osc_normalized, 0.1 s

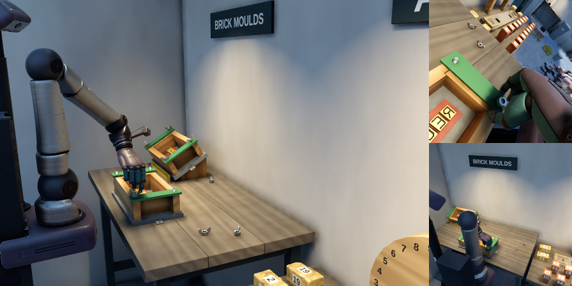R 316 52 123, 0 0 -100, 14 -99 0, 20, tips 15 20 124, 16 67 125, 7 44 74, -10 40 66, -21 39 59. Base. Camera -68 -1269 575, 45 87 -22, 89 -46 -2

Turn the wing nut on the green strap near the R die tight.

[-0.048, 0.005, -0.002, 0.004, 0.000, 0.010, 0.51, 0.000, 0.000, 0.000, 0.001, 0.007, 0.000, 0.000, 0.000, 0.000, 0.000, 0.000, 0.000, 0.000, 0.000, 0.000, 0.000, 0.000, 0.000]
